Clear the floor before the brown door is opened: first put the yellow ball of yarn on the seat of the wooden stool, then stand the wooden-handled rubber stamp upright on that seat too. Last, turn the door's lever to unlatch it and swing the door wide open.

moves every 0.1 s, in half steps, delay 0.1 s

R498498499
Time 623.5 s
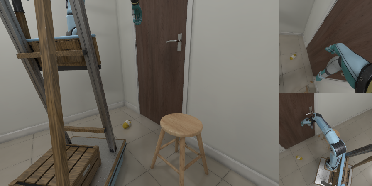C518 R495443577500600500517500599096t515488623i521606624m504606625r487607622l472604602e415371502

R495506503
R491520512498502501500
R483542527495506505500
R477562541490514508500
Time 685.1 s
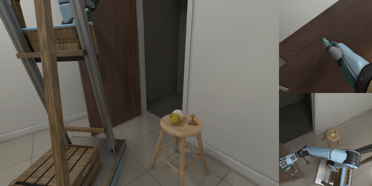C518 R385429608486576564437443554000t565596580i524580605m505584611r487578606l468568591e393355483

R462498525
R467498522496498499500
R472498522496498499500
R477496519
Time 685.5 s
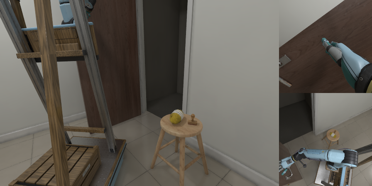C518 R378429613487578561436446555000t565596580i524580605m505584611r487578606l468568591e395355486

R479496515498498499500
R488498507
hold
hold
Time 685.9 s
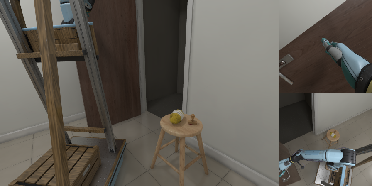C518 R374429616486579560435447555000t565596580i524580605m505584611r487578606l468568591e396355489

hold
hold
hold
R502500499
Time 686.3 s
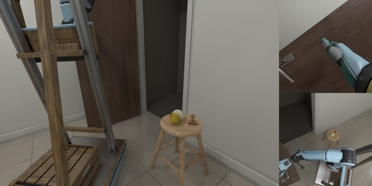C518 R374428616486579560435447555000t565596580i524580605m505584611r487578606l468568591e396355489

hold
hold
hold
R504496491
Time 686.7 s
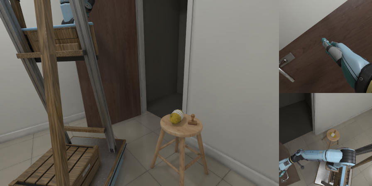C518 R375429616486579560435447555000t565596580i524580605m505584611r487578606l468568591e396355489

R509494480
R513492460
R515494442
R516498432
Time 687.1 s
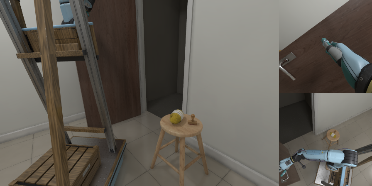C518 R376428612486579560435447555000t565596580i524580605m505584611r487578606l468568591e395355486

R516500430
R513500441
R508500454498500499500
R505498474
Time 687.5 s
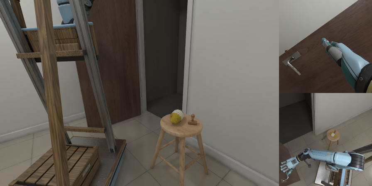C518 R379428601486579560435447555000t565596580i524580605m505584611r487578606l468568591e390356476

R501498488
hold
hold
hold
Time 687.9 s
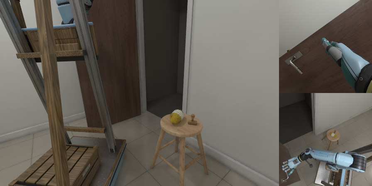C518 R379428598486579559435447555000t565596580i524580605m505584611r487578606l468568591e389357473

hold
hold
hold
hold
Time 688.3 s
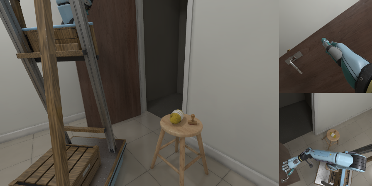C518 R379428598486579559435447555000t565596580i524580605m505584611r487578606l468568591e389357473

hold
hold
hold
hold
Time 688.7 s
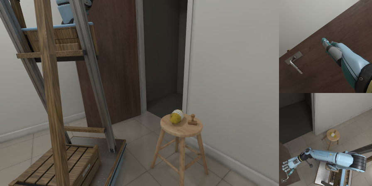C518 R379428598486579559435447555000t565596580i524580605m505584611r487578606l468568591e389357473

done
